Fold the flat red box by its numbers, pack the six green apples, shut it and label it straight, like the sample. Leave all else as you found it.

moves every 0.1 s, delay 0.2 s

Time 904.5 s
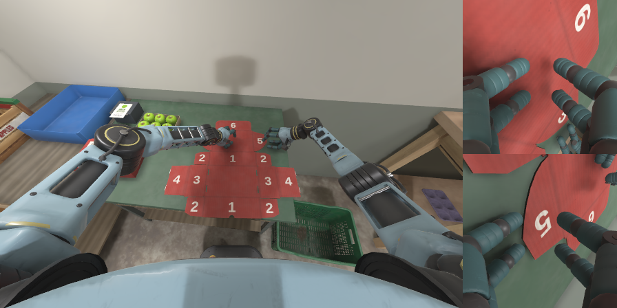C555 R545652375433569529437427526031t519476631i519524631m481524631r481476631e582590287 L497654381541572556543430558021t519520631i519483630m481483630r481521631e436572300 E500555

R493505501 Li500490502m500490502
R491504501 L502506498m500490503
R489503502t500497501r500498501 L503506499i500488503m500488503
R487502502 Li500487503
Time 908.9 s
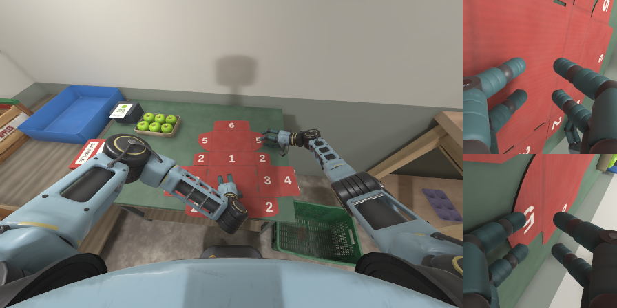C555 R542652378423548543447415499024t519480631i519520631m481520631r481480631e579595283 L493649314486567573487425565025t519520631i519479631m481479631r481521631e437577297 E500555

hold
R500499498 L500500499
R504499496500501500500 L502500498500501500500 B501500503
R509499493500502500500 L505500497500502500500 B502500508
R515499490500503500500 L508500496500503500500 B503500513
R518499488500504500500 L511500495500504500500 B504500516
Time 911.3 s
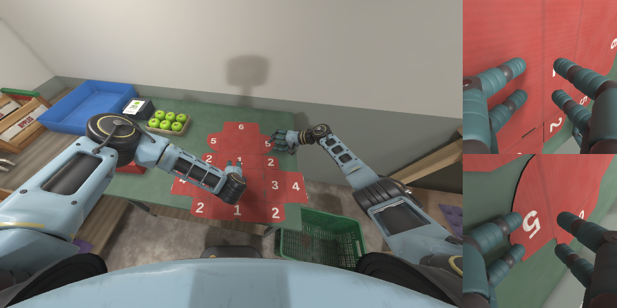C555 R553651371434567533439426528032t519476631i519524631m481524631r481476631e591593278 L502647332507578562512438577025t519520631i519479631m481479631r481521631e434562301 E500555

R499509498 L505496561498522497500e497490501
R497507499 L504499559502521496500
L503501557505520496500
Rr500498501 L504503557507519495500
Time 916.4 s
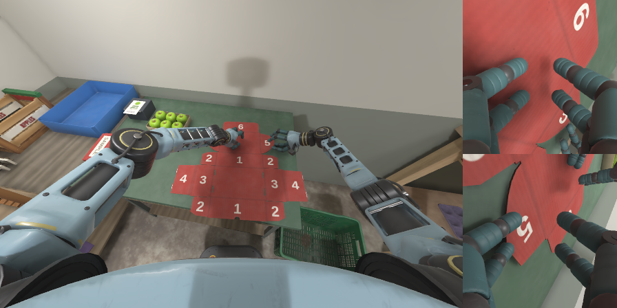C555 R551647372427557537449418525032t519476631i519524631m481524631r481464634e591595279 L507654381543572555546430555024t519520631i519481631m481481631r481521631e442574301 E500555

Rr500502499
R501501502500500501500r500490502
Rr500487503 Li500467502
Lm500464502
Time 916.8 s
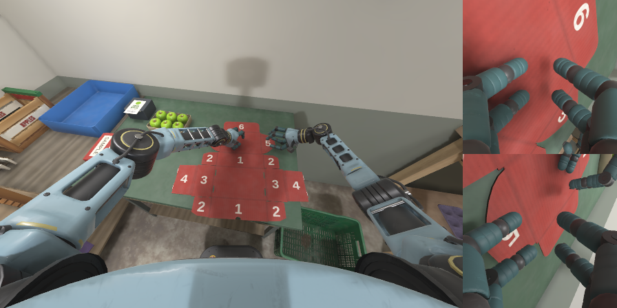C555 R549645372426557536449418524032t519476631i519524631m481524631r481488629e592595280 L508654380543572555545430556023t519520631i519481631m481481631r481521631e444574301 E500555

hold
Rr500498500 Li500466502
Lm500464501
R501503504r500499500 Lm500463501
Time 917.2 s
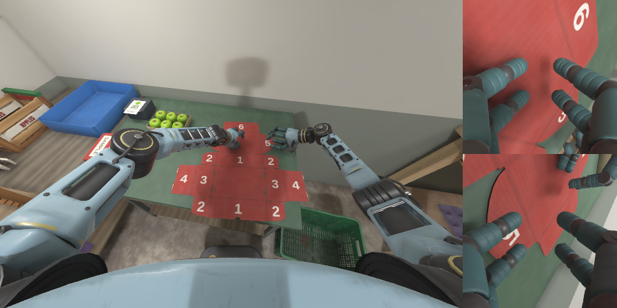C555 R549645372426557536449418524032t519476631i519524631m481524631r481477631e592595279 L508654380543572555545430556024t519520631i519481631m481481631r481521631e444574301 E500555

R502504505
R501504505 Li500466501
R501504504 Li500465501m500463501
hold
Lm500463501
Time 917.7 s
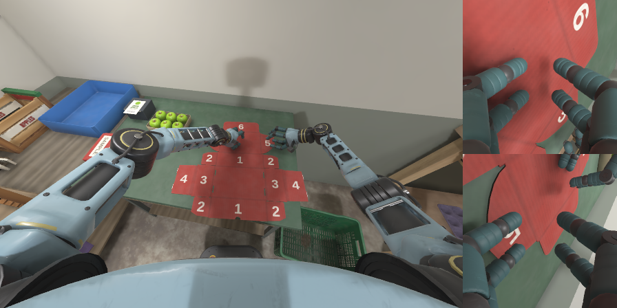C555 R549645373426556536449417524032t519476631i519524631m481524631r481476631e591594280 L508654380543572555545430556024t519520631i519480631m481480631r481521631e444574301 E500555

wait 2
R508509504495499492500 L502513497m500463501
R515515506491499484500 L502511497
R516519507489499479500 L502510497
R511519506490500480500 Li500467501
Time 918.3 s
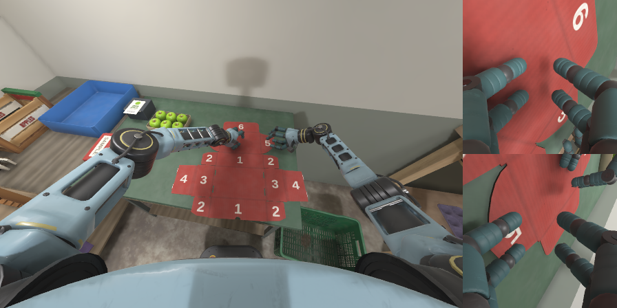C555 R550647373428561534445420526032t519476631i519524631m481524631r481476631e590592282 L508654380543572555545430555025t519520631i519479631m481479631r481521631e443574301 E500555

R505516504494500486500 Li500469501
R501512502497500492500
R497508502 Li500470501m500467500
R495505502 Li500471501
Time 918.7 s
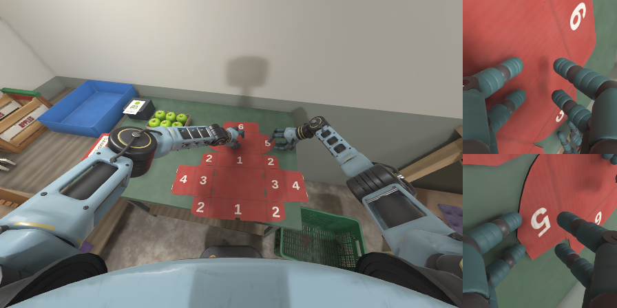C555 R554653374442577527431436533032t519476631i519524631m481524631r481476631e587589287 L508653380543571555545430555028t519520631i519476631m481477632r481521631e443573300 E500555

R494504502 Li500472501m500468500
R493503502 Li500473502
R492503502t500498501r500497501 Lm500469501
R492503502 Li500474502m500470501
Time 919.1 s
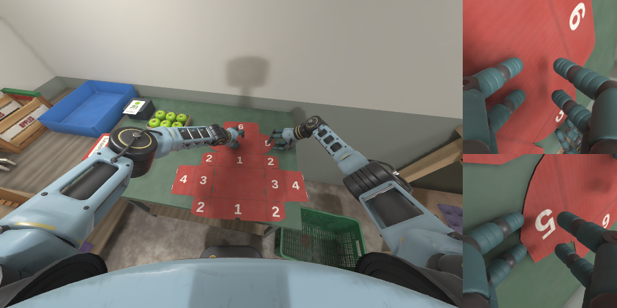C555 R553654375444578527429438533030t519478630i519524631m481524631r481478631e585589288 L508653380543571555545430555028t519520631i519476632m481477632r481521631e443573300 E500555

R493503502t500497502r500497501
Li500475502m500471501
Rt499498501 Li500476502m500472501
Li500477502
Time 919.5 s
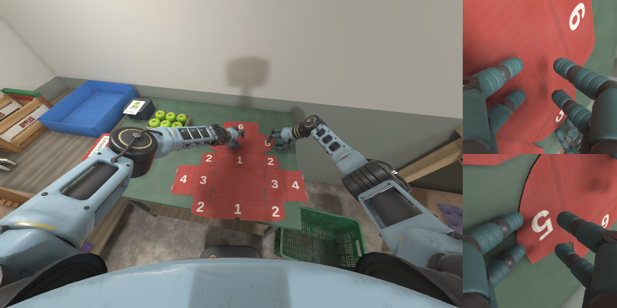C555 R552654376444579527429438533031t519477631i519524631m481524631r481476631e584588288 L507653381543571555545430555028t519520631i519476632m481477632r481521631e443573301 E500555

Rt499497500 Lm500473501
Li500477502
Rt500497500r500500501 Li500478502m500473501
R494504501 Lm500474501
R493504501500500502500 Li500479502
R492504501501500504500r500501502 Lm500475501
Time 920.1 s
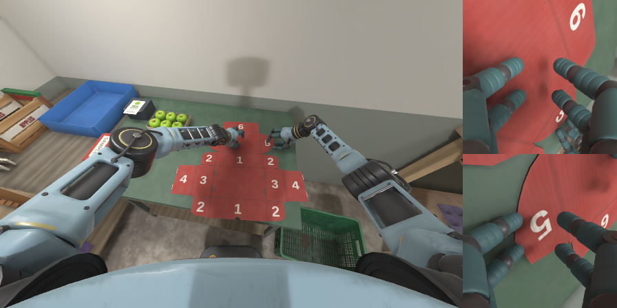C555 R552654376445579527429438533032t518476631i519524631m481524631r481475631e585588288 L507653381543571555545430555027t519520631i519477632m481477632r481521631e443573301 E500555

R493504500502499506500 Li500480502
R494504500503499509500r500502502 Lm500475502
R494504500504499511500r500503501 Li500481502
R494504500505499513500t501500500r500504501 Lm500476502
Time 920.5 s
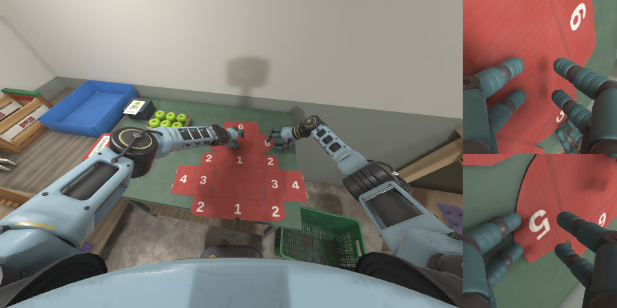C555 R552653376442576529431435532033t518474631i519524631m481524631r481473631e585589288 L507653381543572555545430555027t519520631i519477632m481478631r481521631e442573301 E500555

R494504500504499511500r500504501
R493504500503499508500t501501500r500505501 Li500482503m500476502
R492504501t500501500
Rt500501500r500506501 Lm500476502
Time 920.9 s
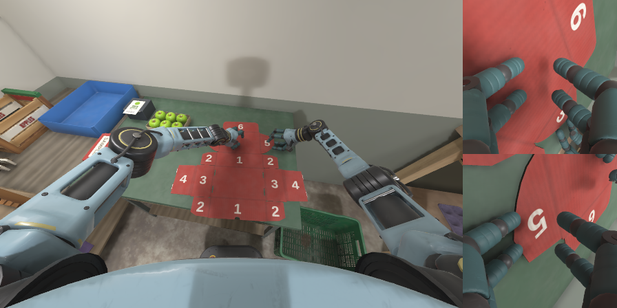C555 R552653375435569532438427529033t519475631i519524631m481524631r481474631e585591286 L507653381543572555545430555026t519520631i519478632m481478631r481521631e442573301 E500555

Li500482502m500476502
Rr500506501 Lm500477502
Rr500507501 Li500483502
R491502502r500507500
R490501502
R490499502500499504500
R491497501501499505500r500508500 Li500483503
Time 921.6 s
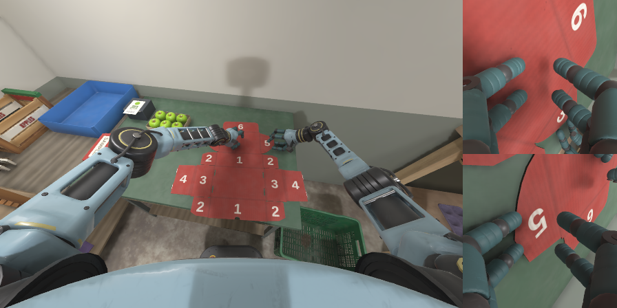C555 R552653375434568533438427529032t519476631i519524631m481524631r481474632e586591286 L507653380543572555545430555026t519520631i519478631m481479631r481521631e442573301 E500555

R491495501r500510499
R491493501502499505500t499502500r500512499 Li500484503m500477503
R491491500502499506500r500515498
R491489500503499507500t500501500r500518497
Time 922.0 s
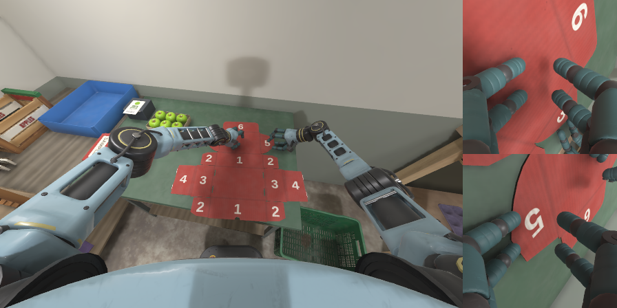C555 R552652375433566533440425528032t519475631i519524631m481524631r481469633e586591284 L507653380543572555545430556025t519520631i519479631m481479631r481521631e442573300 E500555

R490487500503499508500r500521496
R488486500503499508500r500522495
R488490500r500524494
Rr500525494
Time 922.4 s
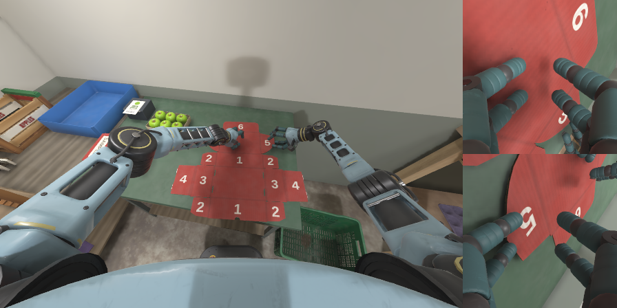C555 R552648375430562535444422526031t519476631i519524631m481524631r481467633e589592282 L507653380543572555546431556025t519520631i519479631m481479631r481521631e442573300 E500555

R489498501r500524494
Rr500521495
Rt500497500r500515496 Li500484502
Rr500511497
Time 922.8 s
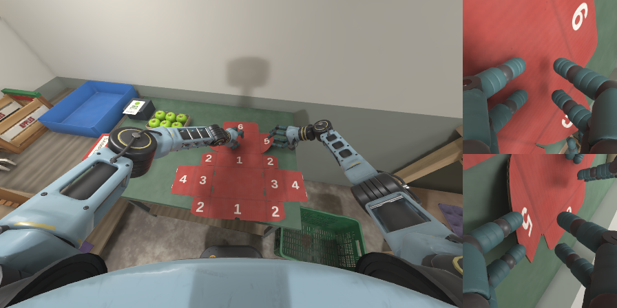C555 R551645375428560536446420525028t519480631i519524631m481524631r481481629e589592282 L507653380543572555545430556025t519520631i519479631m481480631r481521631e442573300 E500555

Rt499493501r500509498
Rt499491502r500507499
R493501502t499490502r500505500 Lm500476502
R490496503500499501500t499489503r500504501
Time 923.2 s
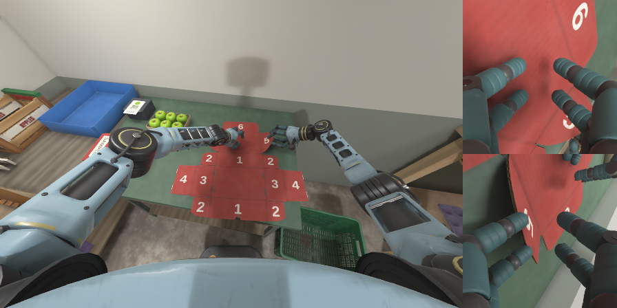C555 R551645375428559536447419526026t519481629i519524631m481524631r481484628e590592282 L507654380543572555545430556025t519520631i519479631m481480631r481521631e442573300 E500555

R485490503500498500500t499489503r500503501
R480486503499498498500t499489502r500502501
R478486504498499497500r500501501
R479489503498499497500t500499500r500499501
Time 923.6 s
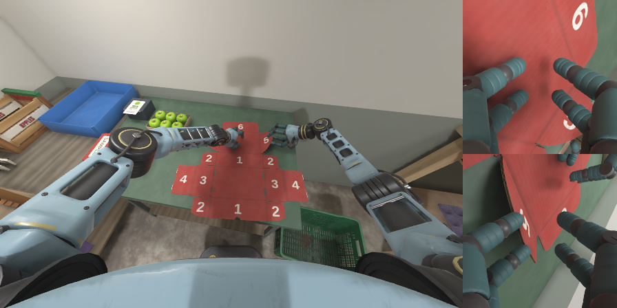C555 R548642375428560535445420526035t518473632i519524631m481524631r481484630e590592282 L507654380543572555545430555025t519520631i519479631m481480631r481521631e442573300 E500555

R486494502498499497500t501505499r500495502 L502508497
R502504499497499495500t501506499r500493502 L501499497i500484503
R517515496497500493500t501504498i500493498m500493498r500503499 L500491497
R525525494t500505498i500490497m500490497r500508498 L499485497
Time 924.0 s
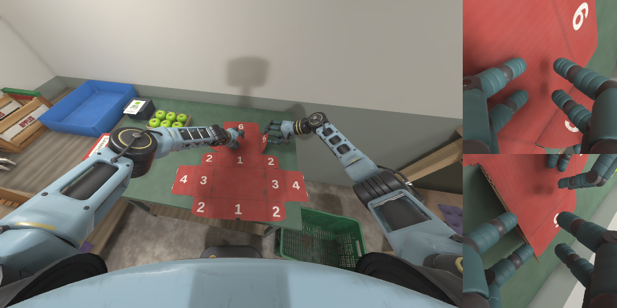C555 R544640375431565532441424528034t518473631i519524631m481524631r481483630e591590283 L508653380543572555545430556026t519520631i519478631m481479631r481521631e442573300 E500555

R523529494503499499500t500504499i500490498m500490498r500510498 L497483492499498500500
R514526497514497505500t500504499i500493498m500493498r500508498 L495485476496493501500i500497500m500488501
R505520500524496509500t500504500i500494499m500494499r500502499 L494488459494487503500i500510498m500499500
R500514501525497509500t500501501i500506502m500506502r500489502 L494490446492483504500i500513498m500516499e475490500
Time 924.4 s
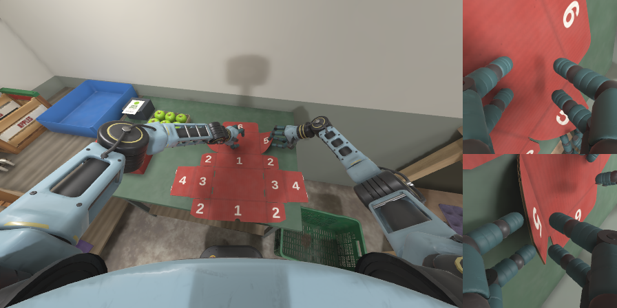C555 R551648373432565534440424524020t519478630i519514629m481514629r481490629e590592280 L507648376541573554544432558039t519520631i519465634m481459633r481521631e437568300 E500555

R499508501520498507500 L494490440492481505500i500512498m500520498e480492499
R500504500512499504500 L494492437493479504500m500517498e487496499
L494495436496478503500m500510498e491502498
L494498435499478502500e495509497
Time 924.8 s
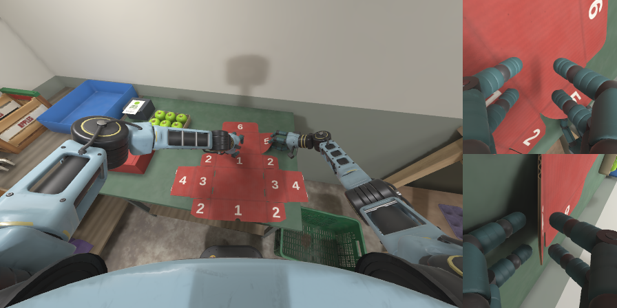C555 R552652374425549545447415503023t519479631i519519631m481519631r481481630e587596278 L505646358526580554533440572027t519520631i519478632m481475632r481521631e429566300 E500555

R499500499 L494501435503478501500e502514497
L494504435506477501500
L494506435509476500500e519524496
L494507435512476499500e532519498
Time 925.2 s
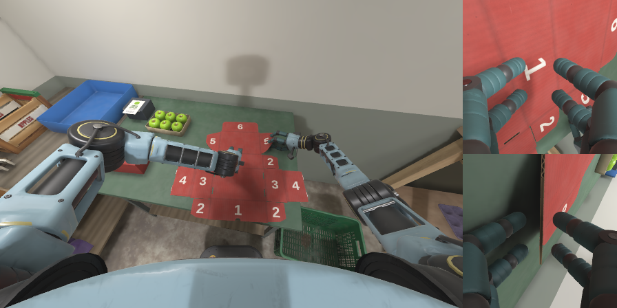C555 R552652375425548546447415501024t519480631i519520631m481520631r481480631e586597279 L503645337510579561515438577025t519520631i519479632m481479631r481521631e428570299 E500555

L495507438513477499500e543513499
Rt500500501 L496506450511481499500e543506500
L496504464508487500500e536503499
L497502480505492500500e522501499
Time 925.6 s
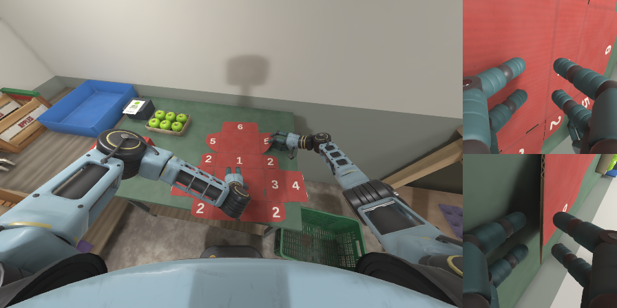C555 R552652375425548546447415502024t519480631i519520631m481520631r481479631e586597279 L501648317494570571494428570025t519520631i519479632m481479631r481521631e440575299 E500555

Rt500499500 L498501490
hold
hold
hold
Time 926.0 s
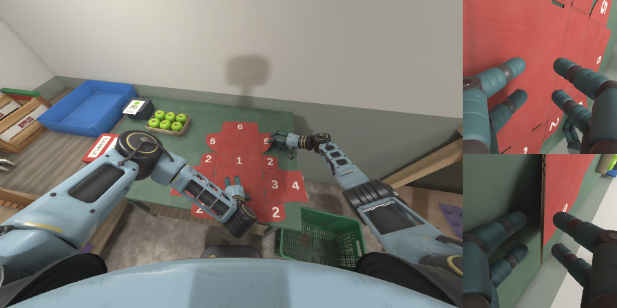C555 R552652375425548546447415502024t519479631i519520631m481520631r481479631e586597279 L500648312489567574489425566025t519520631i519479632m481479631r481521631e445575298 E500555

R498500498t499502500i500499500m500499500 L499501499
R493501498500500498500t500503499i500497499m500497499r500503499 L498509498
R488502498500500496500t500507498i500491498m500491498r500509498 L498517497
R483503498500500494500t500510496i500485495m500485495r500515495 L498519497500499500500
R482504497501500494500 L498516498
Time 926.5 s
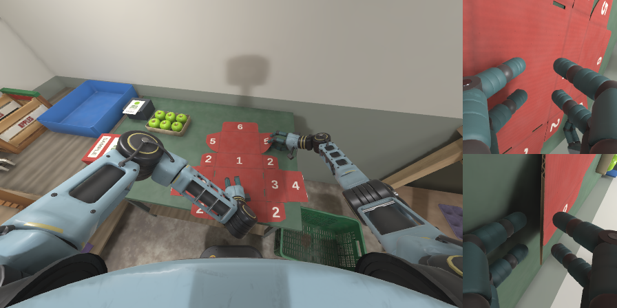C555 R551652375426549545446416502021t518481631i519519630m481519630r481480630e586597278 L500650312489567574490425566025t519520631i519479632m481479631r481521631e445577298 E500555

R483503497501500495500t500509497i500487495m500487495r500513495 L499510499
R486503498501500496500t500504499i500494498m500495498r500506498
R489502498t500504499i500492497m500493497r500509496 Lm500496501
Rt500504499i500491497m500493497r500511496 Li500494502m500494502
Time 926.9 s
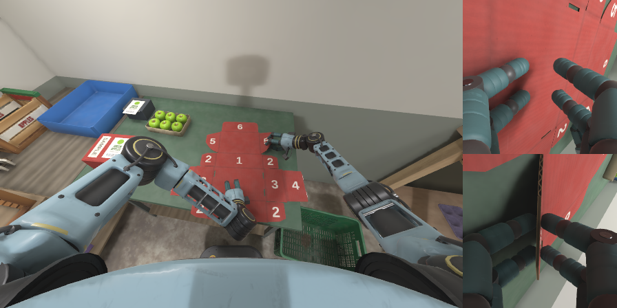C555 R546654375429554546440420501000t518491627i519507627m481506627r481491627e587598277 L500654311488567574489425566020t519520631i519484630m481483630r481521631e446579297 E500555

Li500492502m500493502
R496500497501500500500 Li500491502m500492503
R496492495508500499500r500511495 Li500490502m500491503
R496481491517500499500i500491496e513513473 Li500489503m500490503
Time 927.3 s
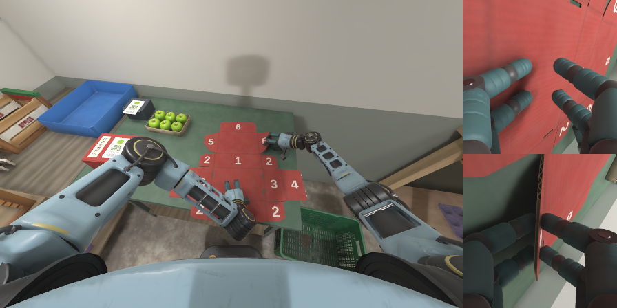C555 R544654375430555546439421501000t518492628i519507627m481506627r481491628e587598277 L500654311488567573489426566020t519520631i519485630m481484629r481521631e446579297 E500555

R496472486524499498500 Li500488503m500489503
R497467483529499498500i500493496m500492496 Li500488503m500488503
R498465479531499498500r500509496 Li500487503m500487503
R498466477531500499500 Li500486503m500486503
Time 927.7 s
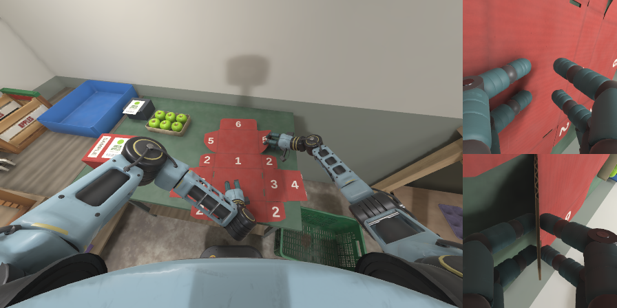C555 R544648372431546556438423486000t518491628i519506627m481507627r481492628e592602266 L500654311488567573489426566020t519520631i519484630m481484630r481521631e446579297 E500555

R499472479527500499500 Li500485503
R499479483520500500500 Lm500485503
R499489492510500500500 Li500484504
R499498499501500501500t500505498i500496498m500493497r500506497 Lm500484504
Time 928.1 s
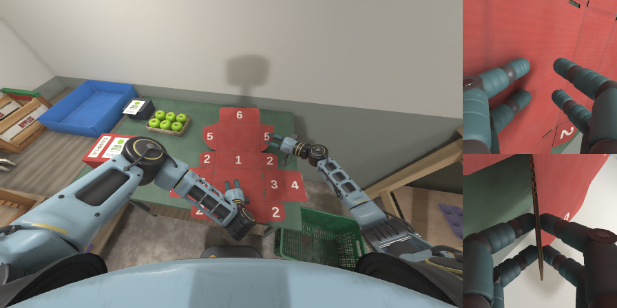C555 R543637366432527568436433462000t518490629i519506627m481507627r481492628e594607254 L500654311488567574489426566021t519520631i519483630m481483630r481521631e446579297 E500555

R499504504495500501500t500502499i500499499m500498499r500502499 Li500483504
R499506506492500501500t500499500i500501500m500501500r500499500 Lm500483503
R499508507489500501500t500498500i500502500m500502500r500498500 Li500483503m500483503
R498509508485499500500t500499500i500501500m500501500r500499500 Li500482503
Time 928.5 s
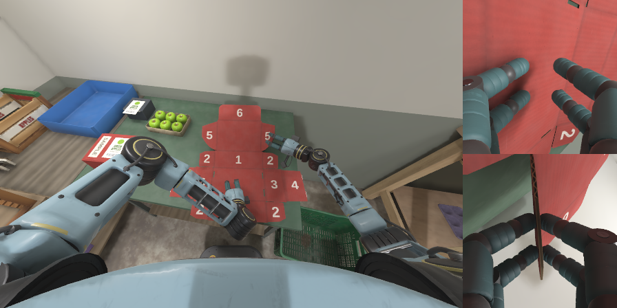C555 R543636366431525568436434461000t518490629i519506627m481507628r481492628e594607255 L500654311488567574489426566022t519520631i519482631m481482631r481521631e446579297 E500555

R496513508478498500500t500498500i500502500m500502500r500498500 Lm500482503
R494516509472497500500t500495500i500507501m500507501r500494500 Li500481503
R494518510467497500500t500491501i500511503m500510502r500490502
R493519510465497499500t500490501i500512503m500511502r500487502 Li500480503m500481503
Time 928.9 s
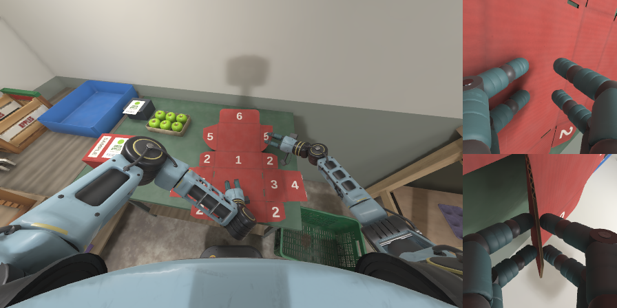C555 R542641368430537561438427473005t518486629i519508627m481509628r481489628e595602263 L500654312488567574489425566022t519520631i519482631m481482631r481521631e446579297 E500555

R489518510467498499500t500490501i500510502m500509502r500490502
R485514508473498499500t501491501i500509501m500508501r500491501 Lm500480503
R481503503486497499500t501493501i500506501m500506501r500496501 Li500479503
R480491497498494499500t501494501i500507501m500506501r500496501 Lm500480503
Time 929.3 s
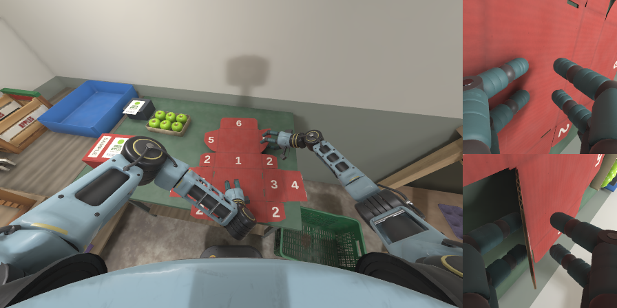C555 R540648371428557540438421501029t518474630i519520630m481520630r481477630e589596278 L500654311488567574489425566023t519520631i519481631m481481631r481521631e446579297 E500555

R484479490509490500500m500505501
R488470485515486501500t500496500i500506500m500506500r500496500e512504487 Li500478502m500479503
R491467480518483500500t500499500r500496500e515504484
R491466477518482499500t500499499i500506500m500506500r500495499
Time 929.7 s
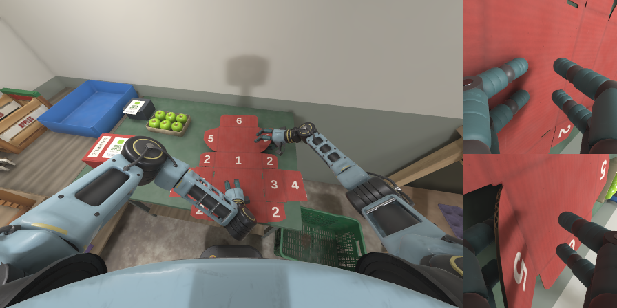C555 R534645370426559533437422498045t519465632i519527631m481527631r481471631e590595278 L500654311488567574489425566023t519520631i519481631m481481631r481521631e446579297 E500555

R491469474517483497500r500496499 Lm500479503
R492471471517483497500t500501500i500498500m500498500r500502500 Li500478503
R492474468517483496500i500497500m500497500r500503500 Li500477503m500478503
R492476466517483496500t500502500i500498500m500498500r500502500
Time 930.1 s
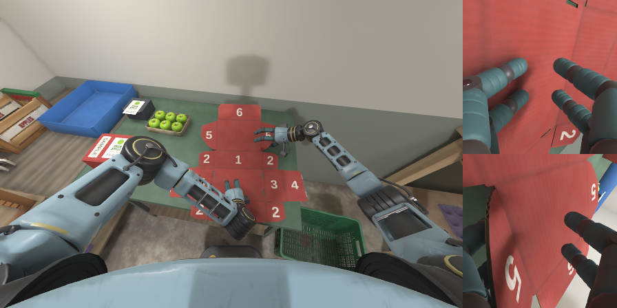C555 R532634362421554530438427470057t519459631i519532631m481532631r481465631e596595272 L500654311488567574489425566024t519520631i519481631m481481631r481521631e446579297 E500555

R492479464517483496500t500502500i500501500m500501500r500500499
R493482462517483497500t500501500i500504500m500504500r500498500
R494486460517483497500t500499500i500506500m500506500r500495500 Li500477502
R494489458517483497500t500502500i500504500m500504500r500498500 Lm500478502
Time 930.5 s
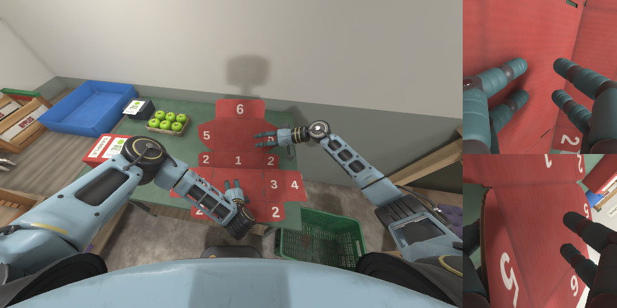C555 R530626351419553525443439445059t519455631i519530631m481530631r481465631e603594265 L500654312488567574489425566024t519520631i519480631m481480631r481521631e446578297 E500555

R494493455518482497500t500502500i500504500m500504500r500497500 Lm500477502
R495496451520480497500t500500501i500511500m500511500r500494500 Li500476502
R496502447521478497500i500511500m500511500r500494500
R497507445522477496500t501504501r500495500
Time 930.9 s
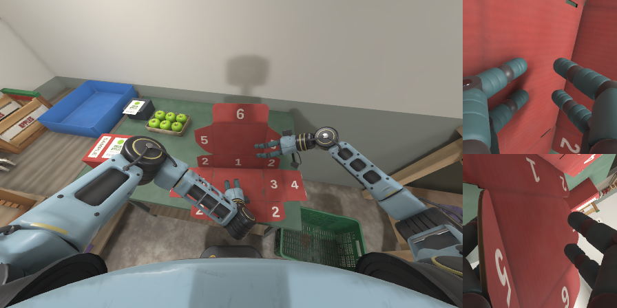C555 R529623337417552521453456424070t518449630i519535631m481535631r481458631e610592256 L500654312488567574489425566024t519520631i519480631m481480631r481521631e446578297 E500555

R498514445523477496500t501505502i500497500m500497500r500503501
R499519448523478497500t501512502i500486499m500486499r500514501
R499520456519480498500t500519503i500478498m500478498r500523500 Lm500477503
R498519465514483498500t500522502i500477497m500477497r500528499
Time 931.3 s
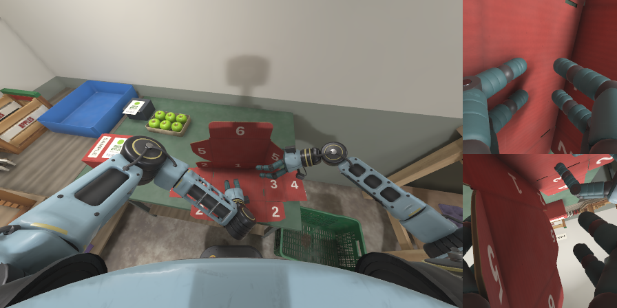C555 R530626320415550515472482406085t518441630i519542631m481542631r481450630e615588245 L499654312488567574489425566024t519520631i519480631m481480631r481521631e445578297 E500555

R496517473510486498500i500484497m500484497r500525498
R494513481506490499500t500510501i500497499m500497499r500513499
R492498501495499500500t500499500i500506501m500506501r500500499 Li500477503
R491482523482510501500i500506502m500506502r500498500e494507518
